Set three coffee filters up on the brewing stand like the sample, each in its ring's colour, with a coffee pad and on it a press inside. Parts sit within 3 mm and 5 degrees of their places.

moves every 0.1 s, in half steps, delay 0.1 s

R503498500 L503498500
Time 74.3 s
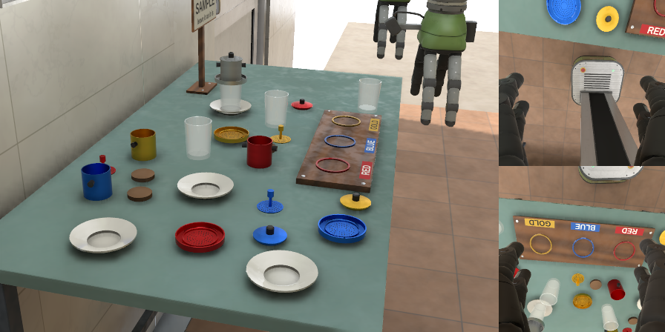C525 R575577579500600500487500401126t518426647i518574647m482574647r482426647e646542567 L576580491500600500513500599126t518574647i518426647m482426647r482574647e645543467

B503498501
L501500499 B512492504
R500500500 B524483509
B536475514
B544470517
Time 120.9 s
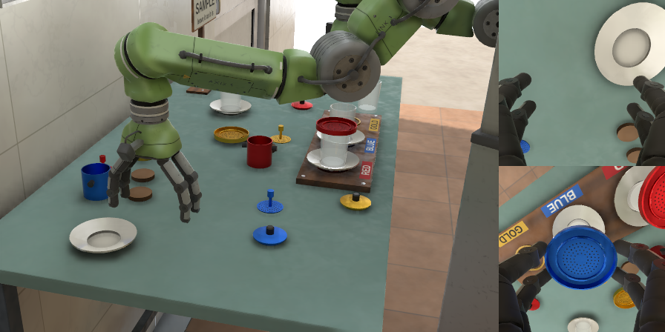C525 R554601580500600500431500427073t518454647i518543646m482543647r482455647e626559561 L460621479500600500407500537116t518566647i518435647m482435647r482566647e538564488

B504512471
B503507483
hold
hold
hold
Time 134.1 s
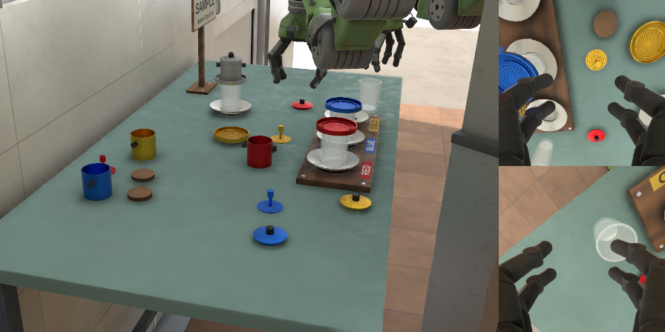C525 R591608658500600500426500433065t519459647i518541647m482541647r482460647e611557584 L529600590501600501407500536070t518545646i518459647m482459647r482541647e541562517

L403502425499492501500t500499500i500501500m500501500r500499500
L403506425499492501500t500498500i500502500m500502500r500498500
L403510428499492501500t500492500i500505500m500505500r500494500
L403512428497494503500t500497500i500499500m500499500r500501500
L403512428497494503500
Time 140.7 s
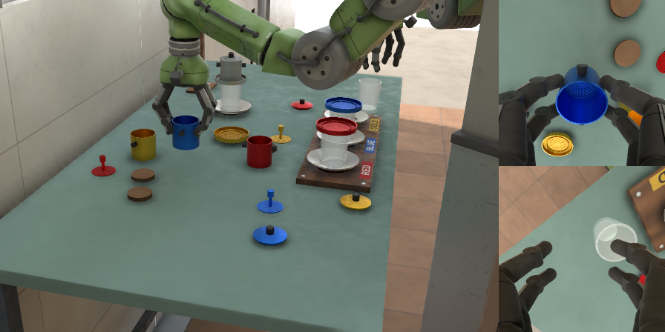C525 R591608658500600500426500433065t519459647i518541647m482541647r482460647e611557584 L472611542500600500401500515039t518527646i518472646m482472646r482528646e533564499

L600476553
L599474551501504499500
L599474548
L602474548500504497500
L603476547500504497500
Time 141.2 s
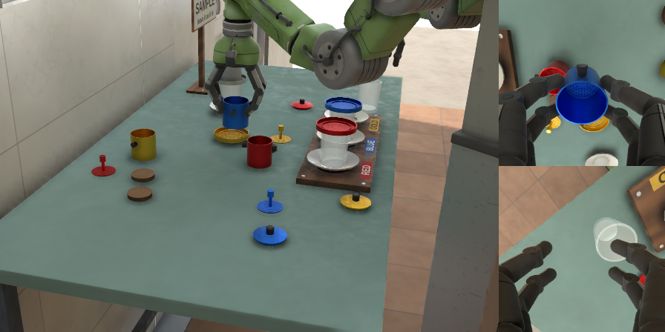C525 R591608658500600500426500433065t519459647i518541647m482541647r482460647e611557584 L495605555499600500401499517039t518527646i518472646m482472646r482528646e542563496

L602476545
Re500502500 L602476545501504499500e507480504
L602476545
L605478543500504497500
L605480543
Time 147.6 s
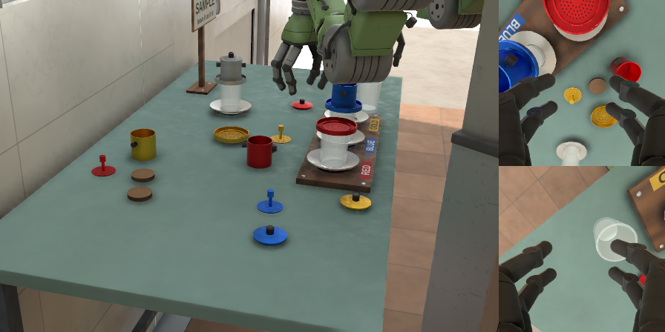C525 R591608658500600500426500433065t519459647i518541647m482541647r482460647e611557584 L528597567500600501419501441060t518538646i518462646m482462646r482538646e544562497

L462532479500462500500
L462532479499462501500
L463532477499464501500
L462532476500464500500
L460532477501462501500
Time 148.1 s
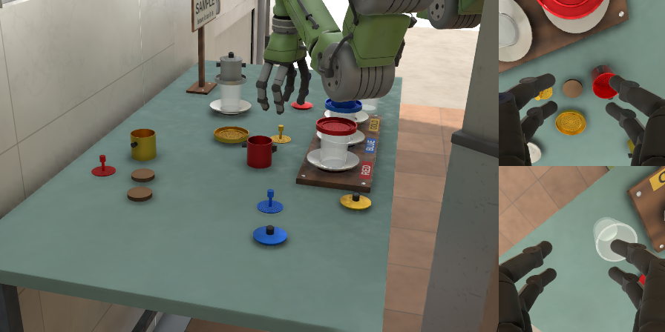C525 R591608658500600500426500433065t519459647i518541647m482541647r482460647e611557584 L519606562500600500443500418060t518538646i518462646m482462646r482538646e545568494

L460532477501462501500
L465534479500464500500
L468536482500468500500
L475534486499476501500
L484530490499484501500
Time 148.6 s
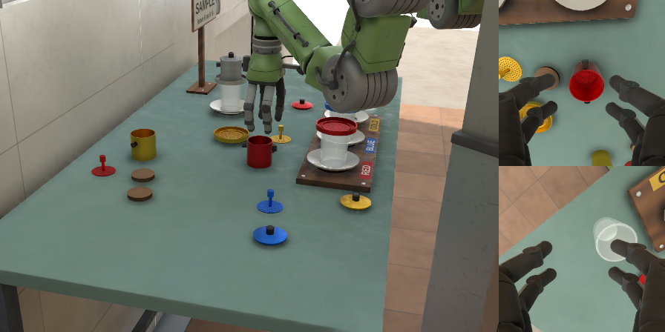C525 R591608658500600500426500433065t519459647i518541647m482541647r482460647e611557584 L509615557501600501471501404060t518538646i518462646m482462646r482538646e545572492

L493520493501492501500
hold
Le504472496
Le501472499
hold
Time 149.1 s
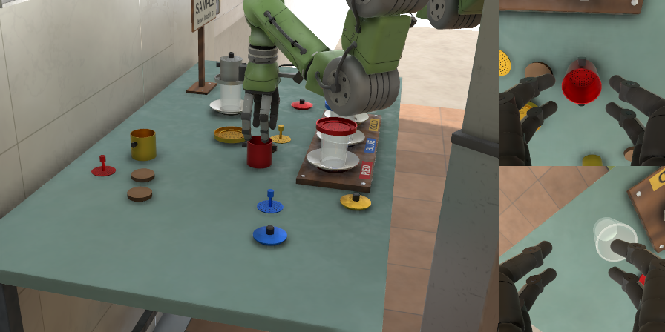C525 R591608658500600500426500433065t519459647i518541647m482541647r482460647e611557584 L508618556500600501476501403060t518538646i518462646m482462646r482538646e546573491

R496500493 L499504499
R489502483 L499512499499498499500
R479504470 L501522499
R469506460 L501530499
R468508459 L500534497
R473510465 L500532497
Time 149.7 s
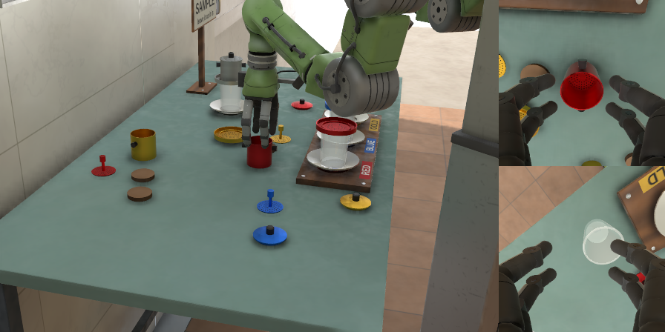C525 R588609654500600500426500433065t519459647i518541647m482541647r482460647e611558580 L508622556501600500477500403060t518538646i518462646m482462646r482538646e546573491

R482518476 L501524499
R492532489 L501516499
R499544496
R501542499
R501530499 L501500499
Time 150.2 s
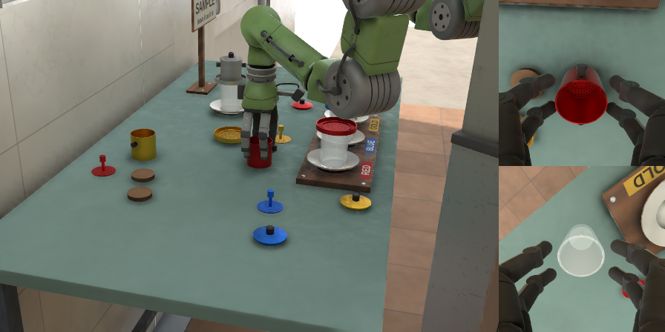C525 R583614648500600500426500433065t519459647i518541647m482541647r482460647e611561577 L508628556501600500477500403060t518538646i518462646m482462646r482538646e546574490

R501518499
R501508499
hold
hold
Rt500503500i500497500m500497500r500503500 Lt500497500i500503500m500503500r500497500
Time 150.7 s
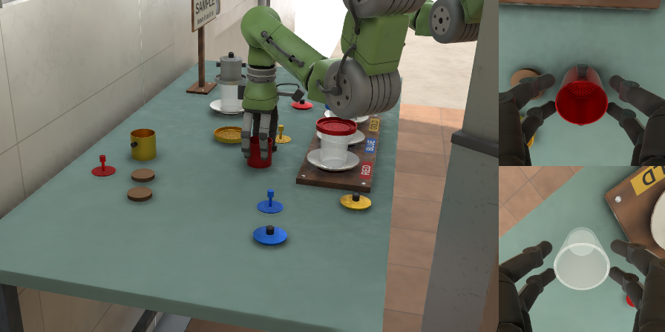C525 R583621648500600500426500433065t519459647i518541647m482541647r482460647e611562576 L508628556501600500477500403060t518538646i518462646m482462646r482538646e546574490

Rt500508500i500492500m500492500r500508500 Lt500492500i500508500m500508500r500492500
Rt500512500i500488500m500488500r500512500 Lt500488500i500512500m500512500r500488500
Rt500512500i500488500m500488500r500512500 Lt500489500i500512500m500512500r500488500
Rt500504499i500495499m500495499r500505499 Lt500497500i500505500m500505500r500495500
Rt500506498i500491498m500491498r500509498 Lt500495498i500509498m500509498r500492498
Rt500508497i500489497m500489497r500510497 Lt500494498i500510497m500510497r500490497
Rr500510498
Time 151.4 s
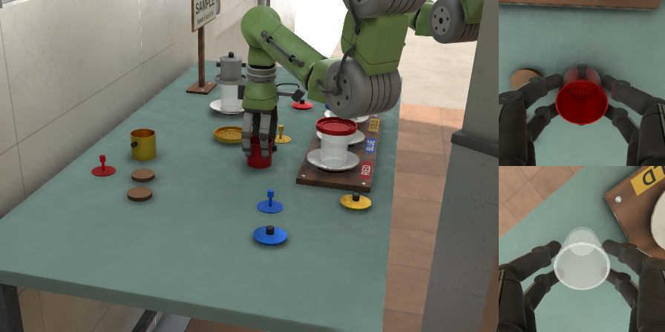C525 R583621648500600500426500433044t519470647i518530646m482530647r482470646e611562576 L508628556501600500477500403040t519528646i518472646m482472646r482528646e546574490

Lr500491498
Li500508498
R500498497t500506499
R500496497 L500496497
R499490496 L500488497
R496480496 L503478497
R484466484 L508458497499502501500
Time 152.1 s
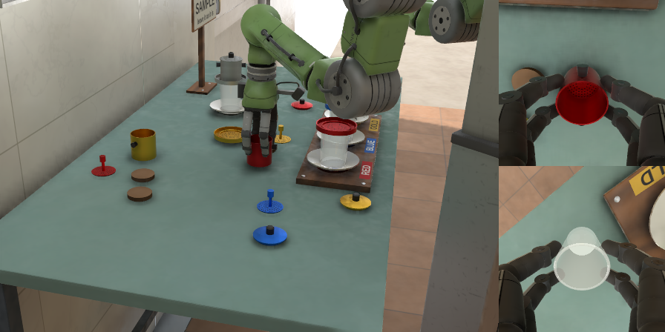C525 R583620648500600500426500433043t519470646i518530646m482530646r482471646e611562576 L508627556501600500477500403039t519528646i518473646m482472646r482528646e547574490

R470456467 L516442496499508501500
R456450445 L523438494500518500500
R448450425 L527444490500526500500
R446464409 L530452490500534500500
R451480399499500499500 L528458492500538500500
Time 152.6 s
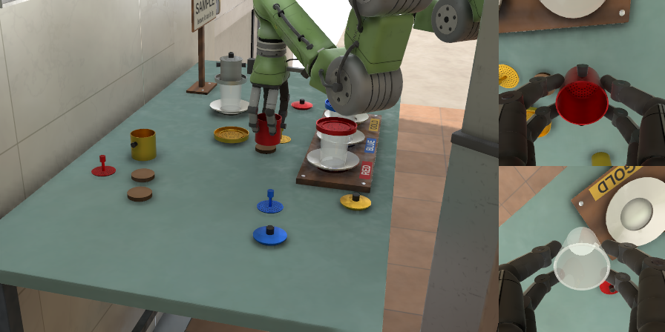C525 R574610638500600501426500433043t519470646i518530646m482530646r482470646e611560571 L512615555500600500466500406039t519528646i518473646m482472646r482528646e547572489

R458494404 L528462492499540499500
R463502415 L528462492499540499500
R475510441499500501500 L530464493500540500500
R485512465 L533464493500540500500
L534464492499540499500
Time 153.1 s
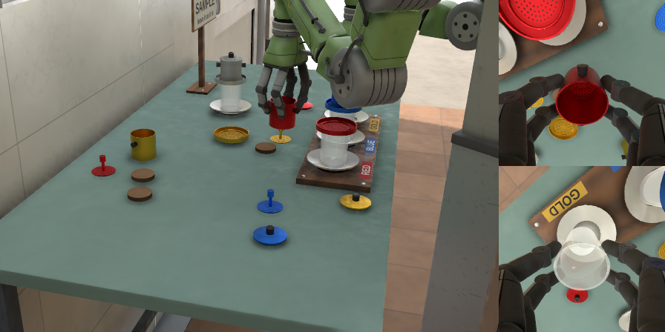C525 R564609616501600501426501433043t519470646i518530646m482530646r482470646e615561561 L520604553499600500433500426039t519528646i518473646m482472646r482528646e548568486

R499502493 L535466490499540499500
L535472490500540500500
L535476490500540500500
L534482489500540500500
L534486489501540499500
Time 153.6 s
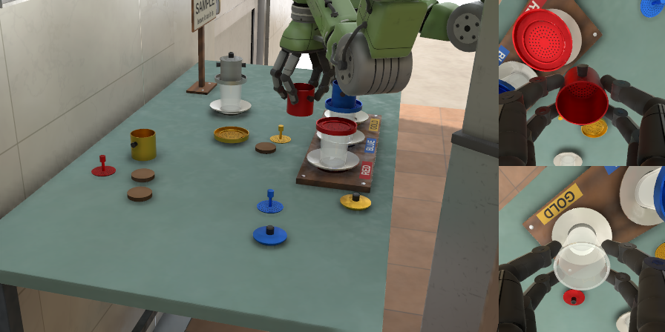C525 R563609615500600500426500433043t519470646i518530646m482530646r482470646e616562561 L529596551499600500411499454039t519528646i518473646m482472646r482528646e548562482

L535490490501540499500
L534494492499540499500
L534498492499540499500
L534502489500540500500
L535502490500540500500
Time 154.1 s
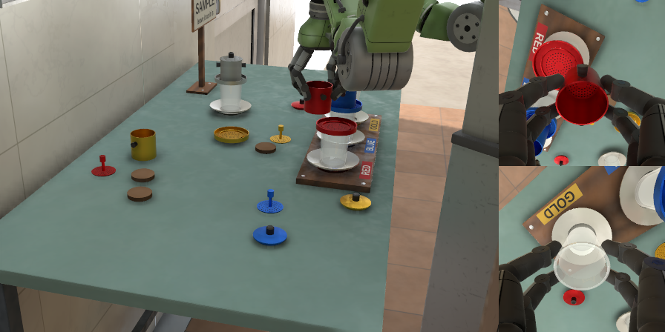C525 R563609615500600500426500433043t519470646i518530646m482530646r482470646e616562561 L537595549500600500401500488039t519528646i518473646m482472646r482528646e548559478

L535504490500538500500
L533506490501536499500
L528508492501532499500
L520512494500524500500
L513512496500514500500
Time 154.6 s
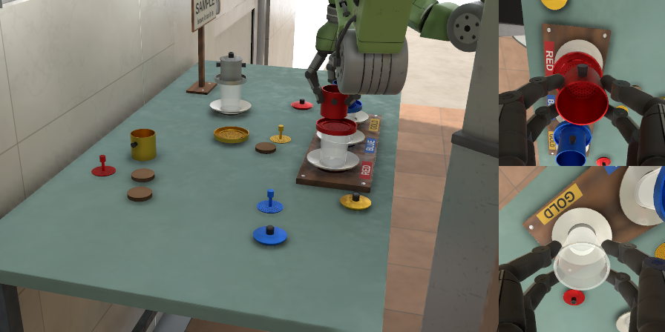C525 R563609615500600500426500433043t519470646i518530646m482530646r482470646e616562561 L545596547500600500402500518039t519528646i518473646m482472646r482528646e546559474

Le499462487
L503502497499502499500
L501500499e500460486
L501500499500500500500
hold
hold
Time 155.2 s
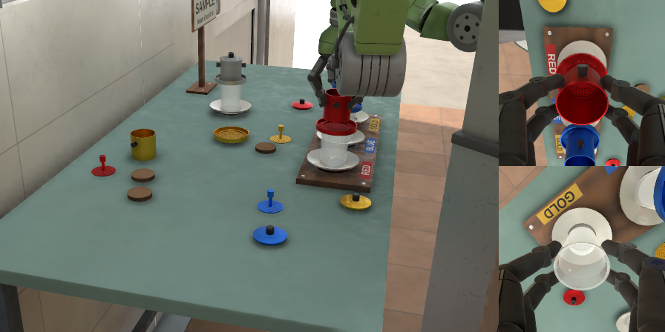C525 R563609615500600500426500433043t519470646i518530646m482530646r482470646e616562561 L546598546500600500403500525039t519528646i518473646m482472646r482528646e545560474

hold
hold
R501498501
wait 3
R501504499 L501506499500502500500
R500512497 L500512500500504500500
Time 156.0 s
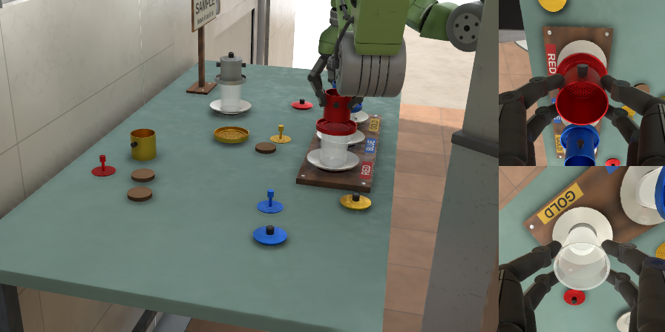C525 R563609615500600500426500433043t519470646i518530646m482530646r482470646e616562561 L546598547500600500403500525039t519528646i518473646m482472646r482528646e545560474

R500518497 L500518500e501504496
R500522497 L501520499e500500494
R501522499 L501516499
R501518499 L501510499
R501512499
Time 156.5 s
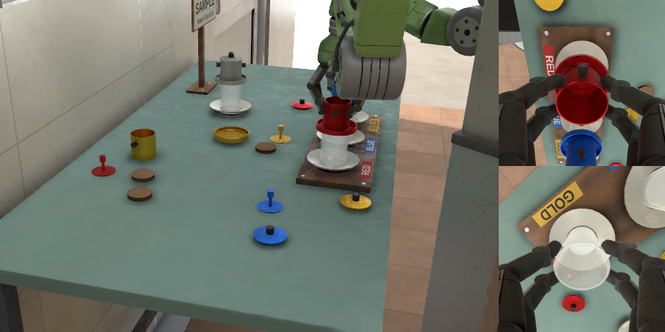C525 R563615615500600500426500433043t519470646i518530646m482530646r482470646e616564560 L546602547500600500403500526039t519528646i518473646m482472646r482528646e545561473

R501506499 L501502499
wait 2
R501500499
hold
Rt500505499i501493499m501493499r501507499 Lt500496499i500506499m500506499r500493498
Rt500502500i500498500m500498500r500503500 Lt500499500i500502500m500502500r500498500
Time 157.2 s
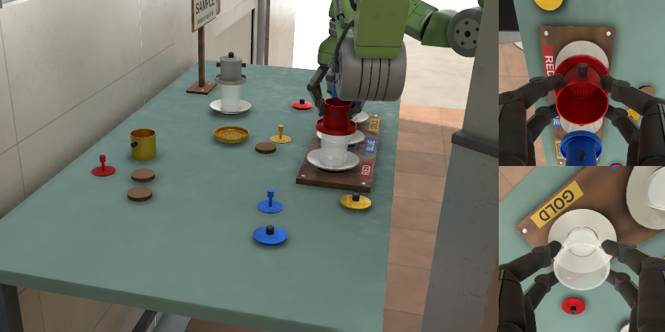C525 R563616615500600500426500433043t519470646i518530646m482530646r482470646e617565560 L546603547500600500403500526039t519528646i518473646m482472646r482528646e545561473

Rt500499500i500501500m500501500r500499500 Lt500501500i500499500m500499500r500501500
Rt500499500i500501500m500501500r500499500 Lt500501500i500499500m500499500r500501500
Rt500498500i500502500m500502500r500498500 Lt500502500i500498500m500498500r500502500
Rt500498500i500502500m500502500r500498500 Lt500502500i500498500m500498500r500502500
Rt500494500i500506500m500506500r500494500 Lt500506500i500494500m500494500r500506500
Rt500493500i500507500m500507500r500493500 Lt500506500i500493500m500493500r500506500
Lt500505500r500505500
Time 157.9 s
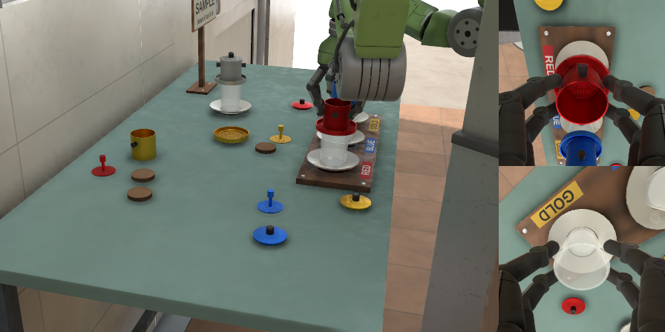C525 R563616615500600500426500433049t519467647i518532646m482533647r482468647e617565560 L546603547500600500403500526045t519531646i518470646m482470646r482531646e545561473

hold
hold
Lr500501500
R500498500 L501496499
R500488500 L501486499
R499474499 L499474499
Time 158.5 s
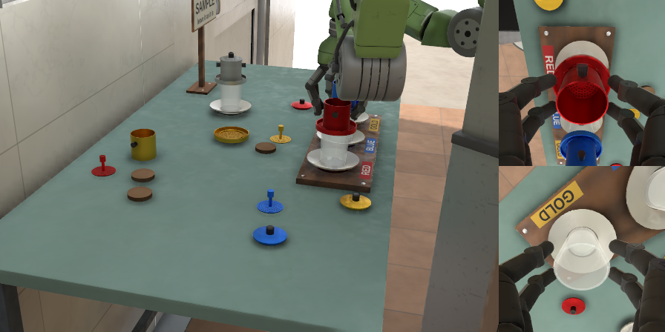C525 R563616615500600500426500433062t519461647i518539646m482539646r482461647e617565560 L546603547500600500403500526057t519536646i518464646m482463646r482536646e545561473

R494460497 L493458499
R484452493t500497500i500503500m500503500r500497500 L483446500t500498500i500503500m500503500r500497500
R462458484t500492500i500508500m500508500r500491500 L458454503t500497500i500504500m500504500r500496500
R436472479t500487500i500514500m500514500r500486500 L428472507t500493500i500510499m500510499r500490499
R412488472t500489500r500488500 L404492514t500499500i500501500m500501500r500499500
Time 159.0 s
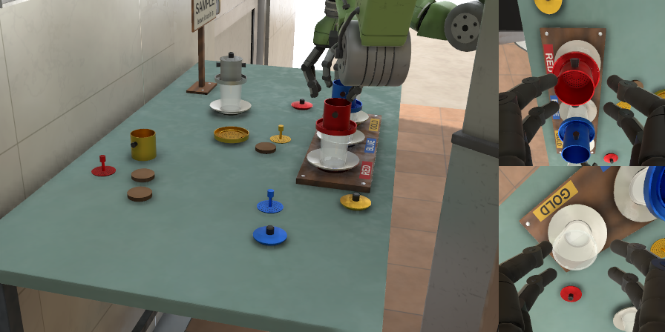C525 R559607613500600500426500433067t519458647i518541646m482541647r482459647e614562562 L542592547500600500403500526054t519535646i518465646m482465646r482535646e547555474

R400498467 L391504521
R395508466 L387516525
R395514466 L387524525
R397522467 L388530521e479502555
R398528466 L388532512
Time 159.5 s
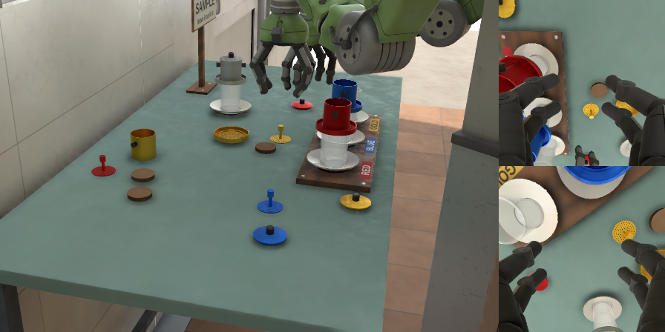C525 R535607606501600500426501433090t519447647i518553646m482553647r482447647e600561569 L515594552501600500403501526051t519534646i518467646m482467646r482533646e548554487

R400530464 L391534498
R401532466 L393536486
R401536466 L397538470
R405538467 L401538455
R412536469 L411540439
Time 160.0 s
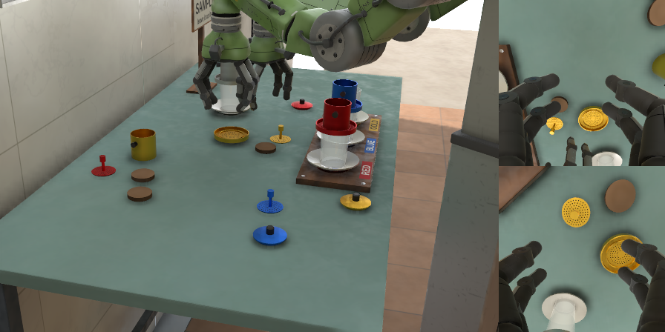C525 R509616597502600500426501433090t519447647i518553646m482553647r482447647e580559571 L487603551501600500404501526051t519534646i518467646m482466646r482533646e540556497

R425532476 L418538429
R449528483 L425538419
R473522490 L429538415
L432538415
R501504501 L432538418
